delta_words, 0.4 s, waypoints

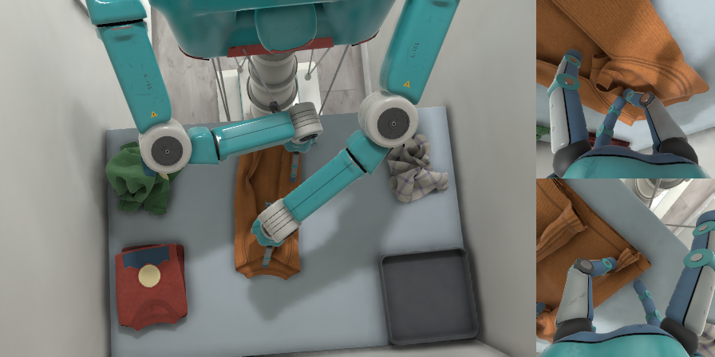R 70 1104 238, -2 100 0, 100 2 -6, 38, tips 0 -26 123, 96 0 108, 0 26 123, -96 0 109. L -4 1097 4, -13 98 -12, 99 13 -6, 0, tips 0 5 124, 75 0 122, 0 -7 123, -75 0 122. Base. Camera 1932, 0 99 13, 100 0 0

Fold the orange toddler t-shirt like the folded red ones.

R left 23 up 1 away 2 tipleft 5 close 1i501500500m500500500r499500500 L left 3 tipaway 0 open 26t500517499i518500489m500486501r479500487 B500500500
